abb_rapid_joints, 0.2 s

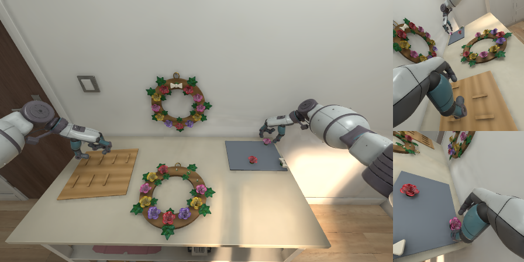R joints 89 38 -70 37 115 -63 -74, 910 -414 60, 4 6 -100, 53 84 7, 33, tips 21 21 153, 21 95 154, 9 55 93. L joints 67 64 -45 86 104 -72 -60, 694 440 142, 0 0 -100, -35 94 0, 31, tips 24 -23 135, 24 -93 136, 8 -55 93. Torso joints 492. Base. Head 0 38. Camera 195 0 670, 79 0 -62, 0 -100 0
T_ROB_R: MoveAbsJ [89.3,38.3,-70.2,37.2,114.9,-63.1,-73.8], vmax, fine, tool0;
T_ROB_R: g_MoveTo 32.7;
T_ROB_R: Set_thumb [20.9,21.5,153.2];
T_ROB_R: Set_index [21.4,94.6,154.2];
T_ROB_R: Set_middle [8.6,54.6,92.5];
T_ROB_L: MoveAbsJ [67.5,64.5,-45.4,86.4,103.7,-72.0,-59.7], vmax, fine, tool0;
T_ROB_L: g_MoveTo 30.6;
T_ROB_L: Set_thumb [24.0,-23.0,135.4];
T_ROB_L: Set_index [24.3,-93.4,136.3];
T_ROB_L: Set_middle [8.0,-54.7,93.1];
Set_torso [491.8];
Set_base [0.0,0.0,0.0];
Set_head [0.0,38.1];

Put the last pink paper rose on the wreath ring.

T_ROB_R: MoveAbsJ [88.3,37.3,-69.4,35.5,114.9,-62.6,-75.3], vmax, fine, tool0;
T_ROB_R: g_MoveTo 33.4;
T_ROB_R: Set_thumb [21.0,21.3,153.2];
T_ROB_R: Set_index [21.3,94.6,154.2];
T_ROB_R: Set_middle [8.6,54.6,92.6];
T_ROB_L: MoveAbsJ [67.5,64.5,-45.4,86.4,103.7,-72.0,-59.8], vmax, fine, tool0;
T_ROB_L: g_MoveTo 30.4;
T_ROB_L: Set_thumb [23.9,-22.8,135.4];
T_ROB_L: Set_index [24.4,-93.4,136.2];
T_ROB_L: Set_middle [8.0,-54.8,93.1];
Set_base [-0.1,-0.1,0.0];
